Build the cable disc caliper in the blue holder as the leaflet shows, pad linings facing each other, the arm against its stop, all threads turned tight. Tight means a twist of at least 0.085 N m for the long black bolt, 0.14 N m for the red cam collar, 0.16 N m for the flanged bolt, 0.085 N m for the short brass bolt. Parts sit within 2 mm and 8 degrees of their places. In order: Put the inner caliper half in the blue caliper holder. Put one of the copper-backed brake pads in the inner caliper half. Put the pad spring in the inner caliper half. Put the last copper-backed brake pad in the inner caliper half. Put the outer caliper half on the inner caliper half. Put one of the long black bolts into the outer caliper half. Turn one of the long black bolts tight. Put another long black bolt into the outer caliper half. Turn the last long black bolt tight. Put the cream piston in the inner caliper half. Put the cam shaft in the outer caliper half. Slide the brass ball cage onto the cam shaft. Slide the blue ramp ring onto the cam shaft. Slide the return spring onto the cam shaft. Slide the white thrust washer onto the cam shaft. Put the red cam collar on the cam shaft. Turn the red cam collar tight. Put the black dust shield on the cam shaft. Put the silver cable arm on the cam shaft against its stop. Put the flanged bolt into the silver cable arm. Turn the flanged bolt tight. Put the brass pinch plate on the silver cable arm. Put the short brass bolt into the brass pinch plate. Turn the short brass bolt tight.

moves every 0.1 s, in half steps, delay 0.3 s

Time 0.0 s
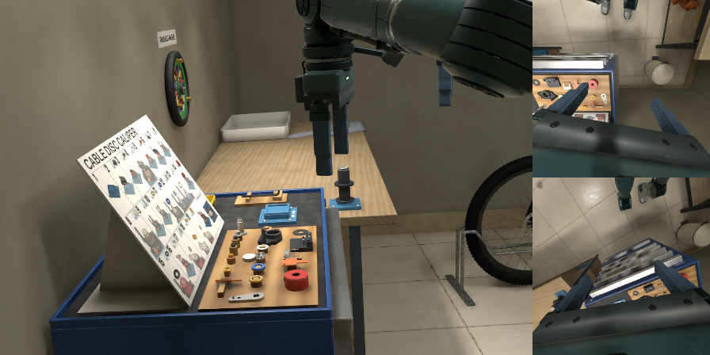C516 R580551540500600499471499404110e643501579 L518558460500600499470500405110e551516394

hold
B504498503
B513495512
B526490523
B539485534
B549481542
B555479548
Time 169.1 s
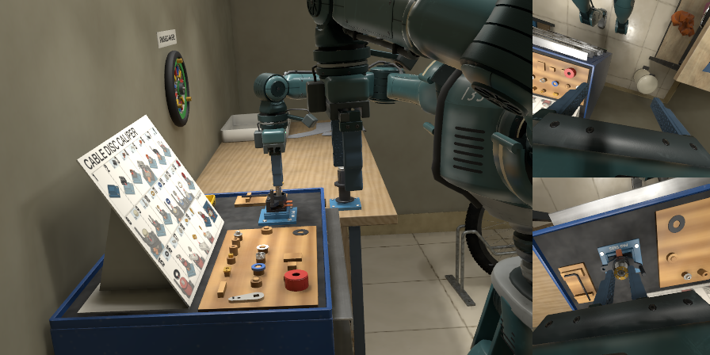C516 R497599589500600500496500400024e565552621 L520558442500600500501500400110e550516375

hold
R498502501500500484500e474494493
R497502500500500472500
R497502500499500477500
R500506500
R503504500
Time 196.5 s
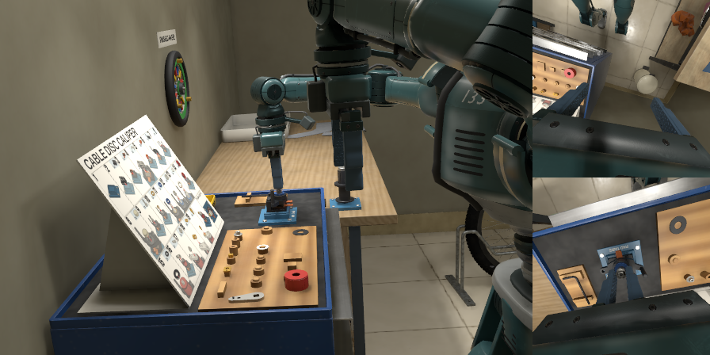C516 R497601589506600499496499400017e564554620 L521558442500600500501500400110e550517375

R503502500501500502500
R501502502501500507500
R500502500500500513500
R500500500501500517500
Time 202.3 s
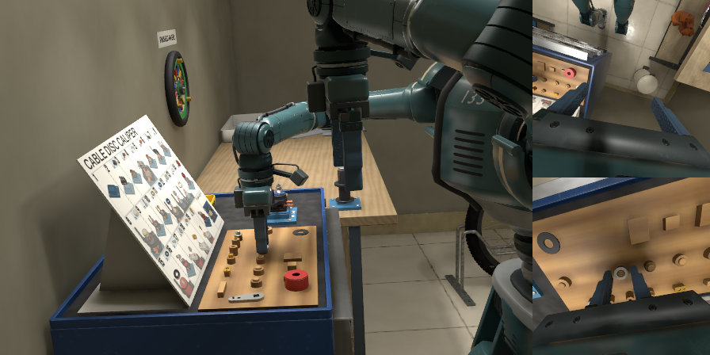C516 R488615532500600500496500400031e529560596 L520558442500600500501500400110e550517375

R500500500
hold
hold
hold
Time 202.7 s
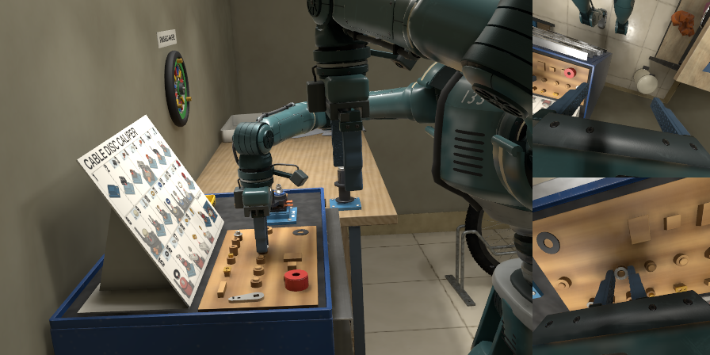C516 R488615532500600500496500400023e529560596 L520558442500600500501500400110e550517375

R500478500
R500454500
R500432500
R502426509
R507442546
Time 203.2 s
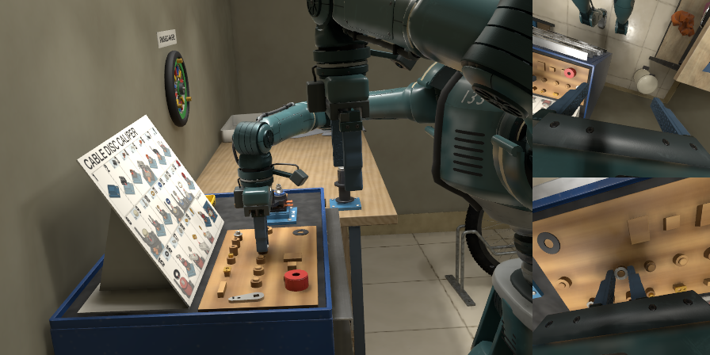C516 R488614532500600500496500400023e529560596 L520558442500600500501500400110e550517375

R513468585
R518484612e573490569
R522490620e579486567
R520490621
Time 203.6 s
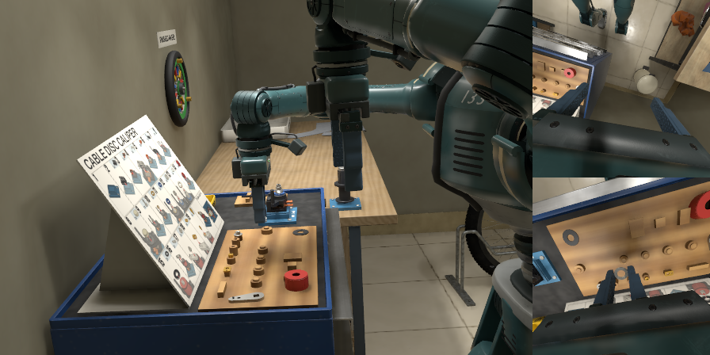C516 R488600536499600500496500400023e531554599 L520558442500600500501500400110e550517375

R522490620
R519488617
R520490611
R517496592
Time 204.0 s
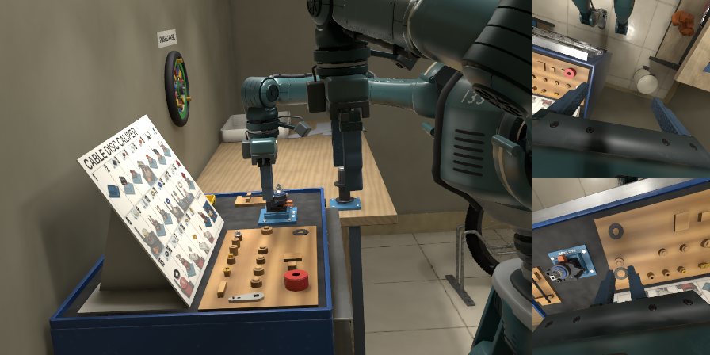C516 R492597561499600499496499400023e547552613 L520558442500600500501500400110e550517375

R512504568
R505516540
R501524517
R500520503
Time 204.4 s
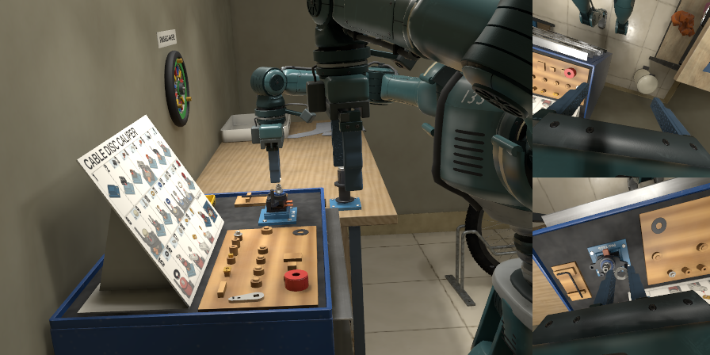C516 R496595584499600499496499400023e562552620 L520558442500600500501500400110e550517375

hold
hold
hold
hold
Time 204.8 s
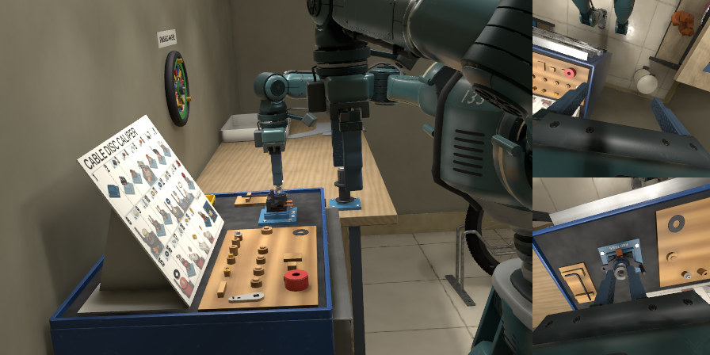C516 R497599589499600500496500400023e566553621 L520558442500600500501500400110e550517375

R500500500
hold
R500504500
R500508500
R500508500
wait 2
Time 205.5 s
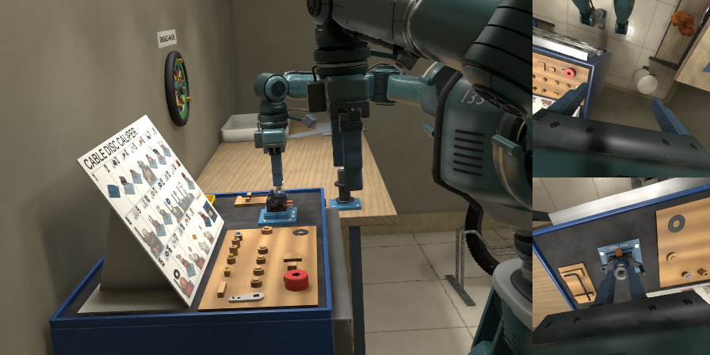C516 R497599589499600500496500400023e566553621 L520558442500600500501500400110e550517375

hold
hold
R501500502500500484500
R500502500498500473500
R499504498498500478500
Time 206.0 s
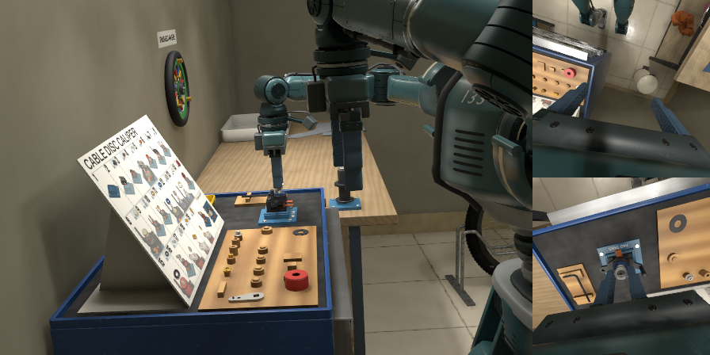C516 R497600589499600500496500400023e566553621 L520558442500600500501500400110e550517375

R500504500
hold
R503502500501500502500
R503502500501500507500
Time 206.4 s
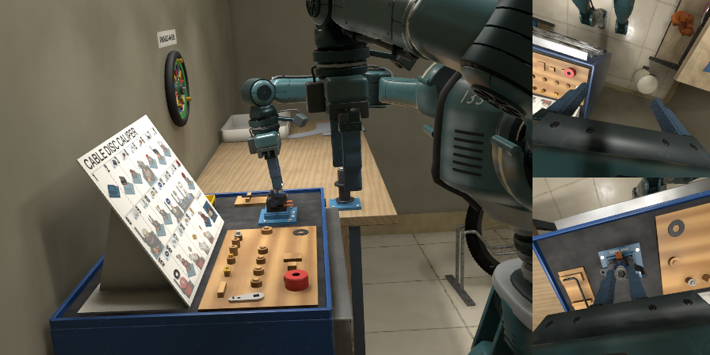C516 R496601589513599499496499400023e560554619 L520559442501600500501500400110e550517375

R500502500500500513500
R500500500501500517500
R500500500502500514500
R498502501501500510500
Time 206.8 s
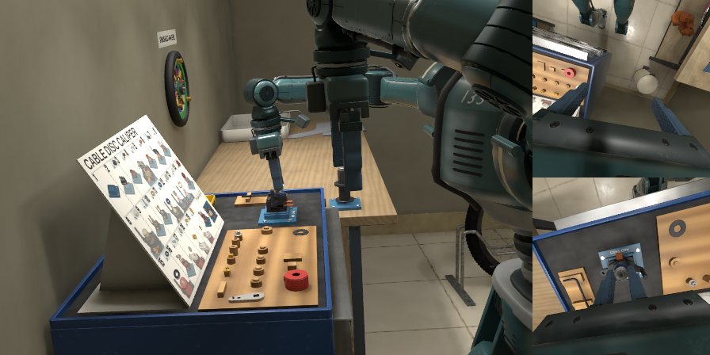C516 R497601589509600499496499400023e561554619 L520558442501600500501500400110e550517375

R498502501
hold
hold
hold
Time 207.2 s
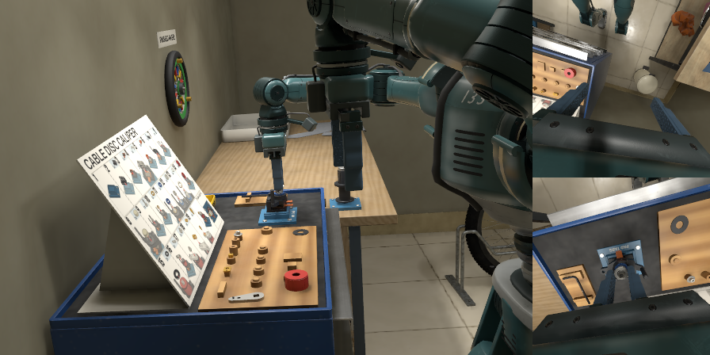C516 R497601589500600500496500400023e565554621 L520558442500600500501500400110e550517375

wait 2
R499502498500500497500
R499504498
R500506500
R501506502
hold
R500502500
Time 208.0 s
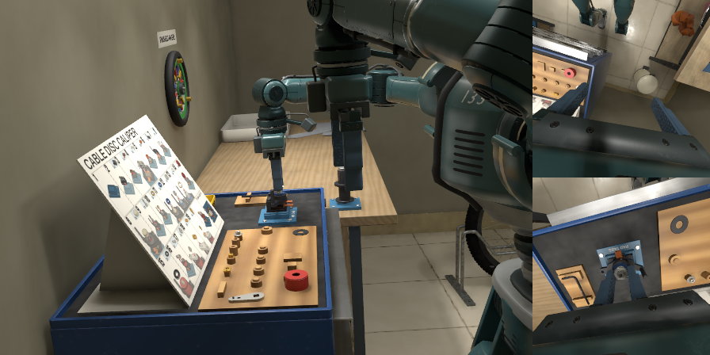C516 R497602589502600500496500400023e565554620 L520558442500600500501500400110e550517375

hold
hold
hold
R500500500500500500510
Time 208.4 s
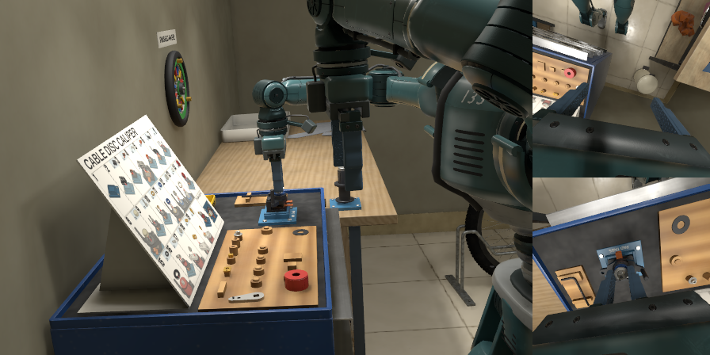C516 R497603589502600500496500400023e565554620 L520558442500600500501500400110e550517375

R500500500500500500507
hold
hold
hold
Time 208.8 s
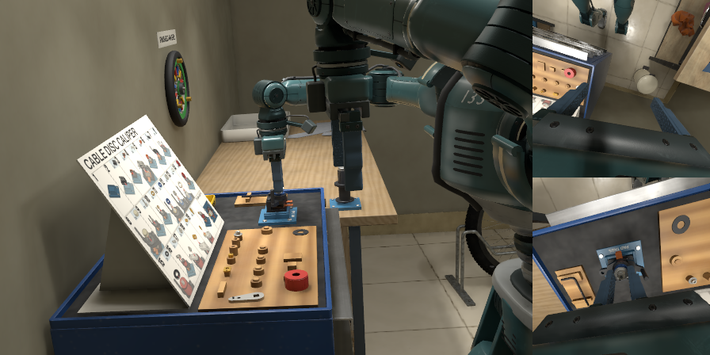C516 R497603589502600500496500400025e565554620 L520558442500600500501500400110e550517375

hold
R499478498
R499458490500496500500
R501466455500480500500
R503488417500462500500e465494490
R504502390500450500500e449494483
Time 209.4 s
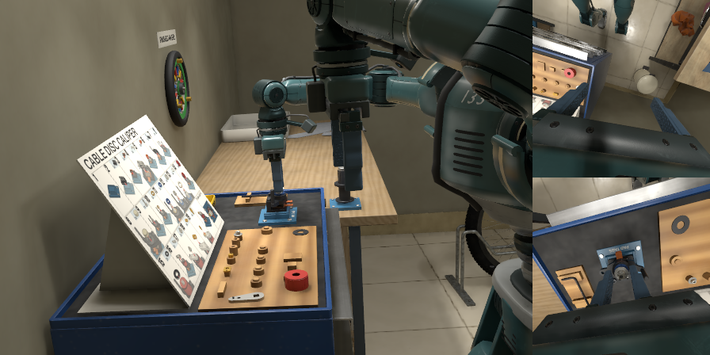C516 R497601589502600500496500400030e565554620 L520558442500600500501500400110e550517375

R505510378498444501517
R507514374497442500500
R507514374497442500500
R504512374498442501500
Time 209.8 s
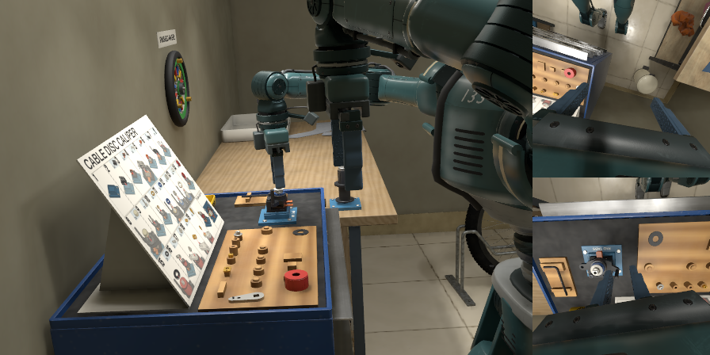C516 R498597574501600501520500402030e558552618 L520558442500600500501500400110e550516375

R504514374498444501500e418506436
R506514373498442501500e420504429
R506514376498442501500e424504421
R507514377497444500500e427506410
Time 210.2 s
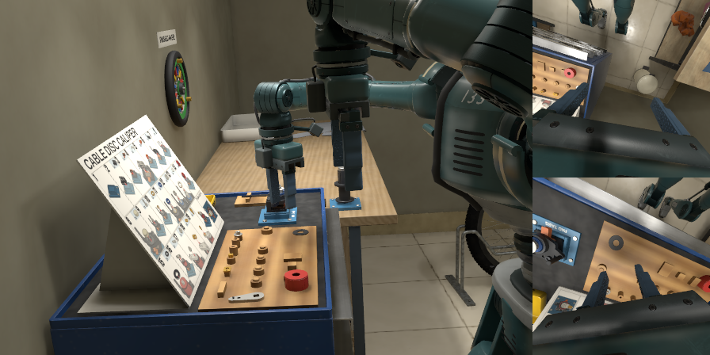C516 R499600547501600500559500420047e542554609 L520558442500600500501500400110e550517375

R506512376497444500500
R505512378498444501500
R506512388498448501500
R505514410498458501500
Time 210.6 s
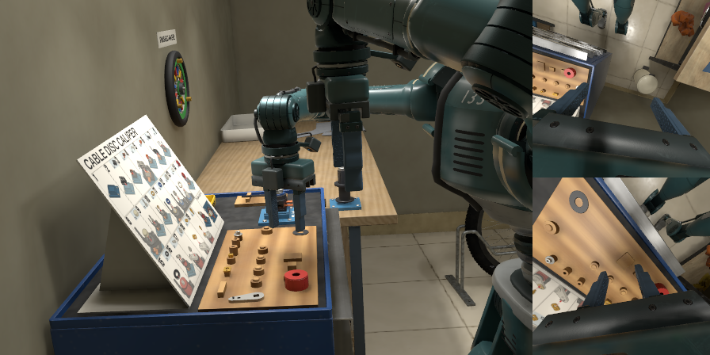C516 R501603520500600500588500452047e525555592 L520559442500600500501500400110e550517375

R503518435500470500500
R502524465500482500500
R500528487
R500518497
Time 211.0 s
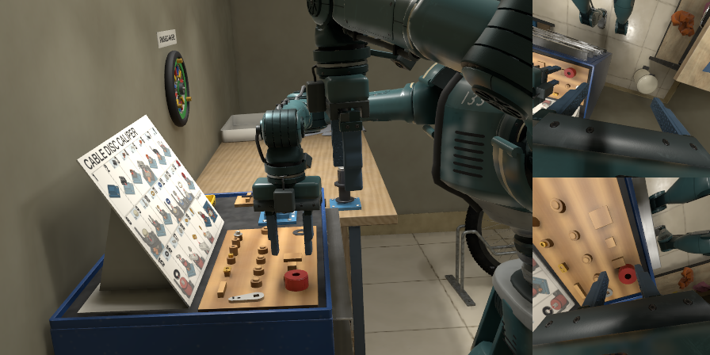C516 R502605497500600500599500487047e515557571 L520558442500600500501500400110e550517375

R500508500
hold
hold
hold
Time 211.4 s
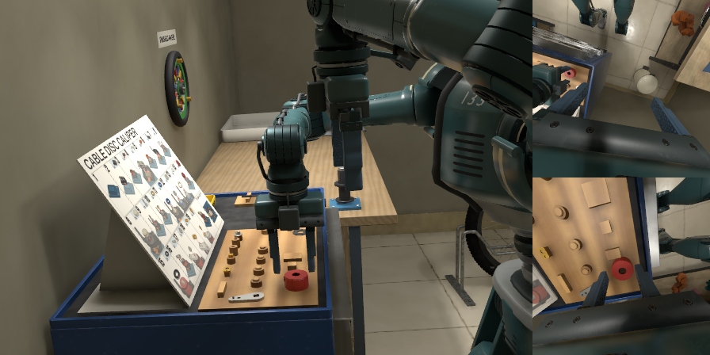C516 R503610492500600500600500496047e513560567 L520558442500600500501500400110e550517375

hold
R503504500
R503512500
R503518500500498500500
R500518500
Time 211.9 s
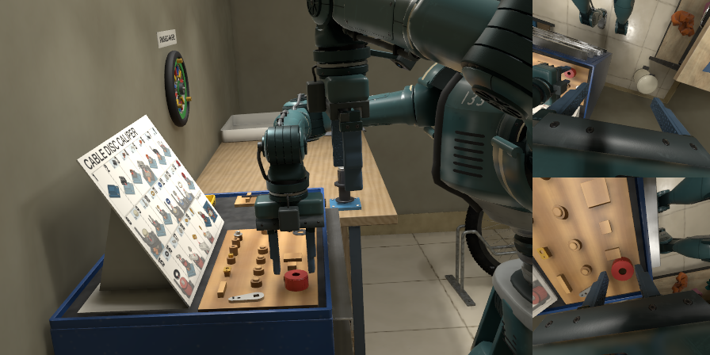C516 R503610492500600500600500495047e513560567 L520558442500600500501500400110e550517375

R500512500
hold
hold
R500500500500500500460
